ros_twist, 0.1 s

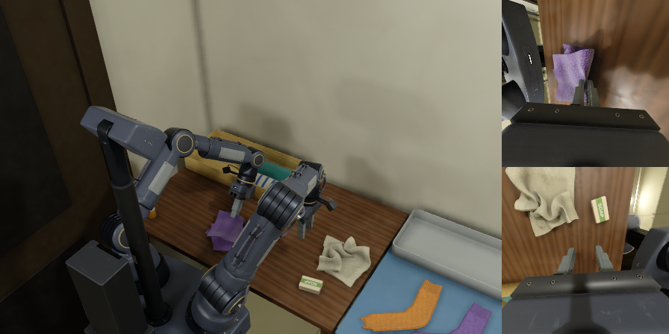R 417 -255 172, -9 0 -100, -100 0 9, 39. L 456 65 46, -59 1 -81, 81 0 -59, 5. Base. Camera -607 -828 1376, 62 47 -63, 57 -82 -5

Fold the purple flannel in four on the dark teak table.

right_twist: {linear: {x: 0.000, y: 0.000, z: 0.000}, angular: {x: 0.00, y: 0.00, z: 0.00}}
right_gripper: {position: 0.039}
left_twist: {linear: {x: 0.042, y: 0.002, z: -0.031}, angular: {x: 0.00, y: 0.14, z: 0.00}}
left_gripper: {position: 0.004}
cmd_vel: {linear: {x: 0.000, y: 0.000}, angular: {z: 0.00}}
